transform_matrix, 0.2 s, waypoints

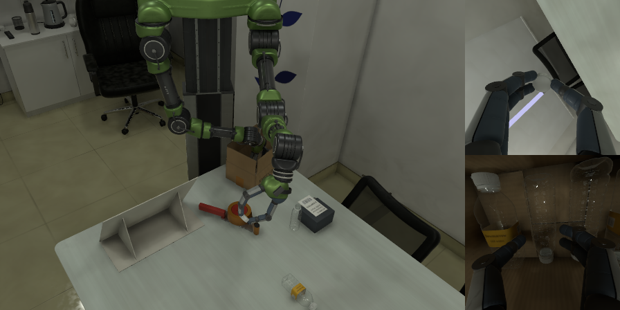R 62 249 802, -6 6 -100, 68 -72 -9, 53, tips 0 -35 145, 12 35 146, -12 34 146. L 852 37 1262, 30 -77 -57, 37 64 -67, 21, tips 0 21 145, 12 -17 147, -12 -19 147. Base. Camera 1646 -131 2131, -77 12 -62, 13 99 2
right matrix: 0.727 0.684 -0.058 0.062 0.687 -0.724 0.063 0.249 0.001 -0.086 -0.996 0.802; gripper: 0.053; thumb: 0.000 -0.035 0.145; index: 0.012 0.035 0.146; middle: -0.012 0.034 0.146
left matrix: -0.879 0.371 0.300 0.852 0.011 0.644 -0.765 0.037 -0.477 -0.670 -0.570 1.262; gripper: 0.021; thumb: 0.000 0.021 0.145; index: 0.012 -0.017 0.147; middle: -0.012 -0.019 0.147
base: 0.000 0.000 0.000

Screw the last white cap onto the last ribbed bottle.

right matrix: 0.727 0.684 -0.058 0.064 0.687 -0.724 0.064 0.246 0.002 -0.087 -0.996 0.851; thumb: 0.000 -0.036 0.145; middle: -0.012 0.035 0.146
left matrix: -0.879 0.371 0.300 0.852 0.011 0.644 -0.765 0.037 -0.477 -0.669 -0.570 1.262; gripper: 0.007; thumb: 0.000 0.007 0.140; index: 0.012 -0.005 0.143; middle: -0.012 -0.006 0.143
